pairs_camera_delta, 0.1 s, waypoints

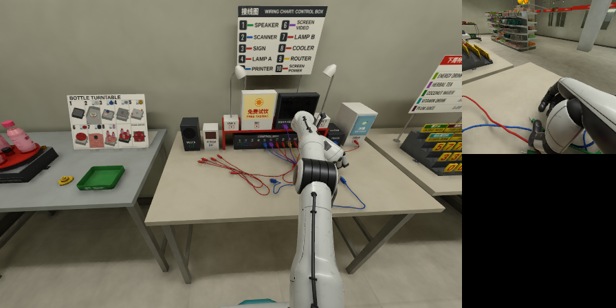R 526 46 925, 44 54 72, 50 52 -69, 11, tips 24 43 154, 25 88 156, 9 62 104, -14 57 93, -30 55 84. Base. Head -3 37. Camera 622, 0 -80 -60

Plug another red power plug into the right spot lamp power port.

position x=+3 y=+2 z=+7 rotation rx=+0.2 ry=-0.1 rz=-0.3 grip=-2 thumb thumb_x=+0 thumb_y=+2 thumb_z=+0 index index_x=+0 index_y=+1 index_z=+1 middle middle_x=+0 middle_y=+0 middle_z=-1 ring ring_x=+0 ring_y=+0 ring_z=+1 little little_x=+0 little_y=+0 little_z=-1 | base forward=+0 left=+0 turn_left=+0.0 | head pan=+0.0 tilt=+0.3
